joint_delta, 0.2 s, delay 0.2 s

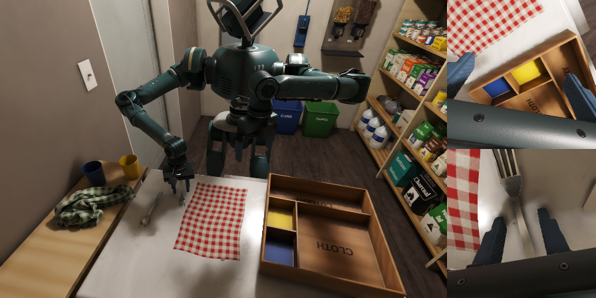R joints 70 45 -89 101 -106 80 -141, 441 -194 862, -1 -1 -100, 33 -94 0, 40. L joints 104 24 -89 90 -77 97 -71, 466 71 1112, 0 0 -100, -67 75 0, 110. Torso joints 434. Base. Camera 1021 48 1535, -79 -10 -61, -15 99 2

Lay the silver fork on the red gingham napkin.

R501500500501501501500460
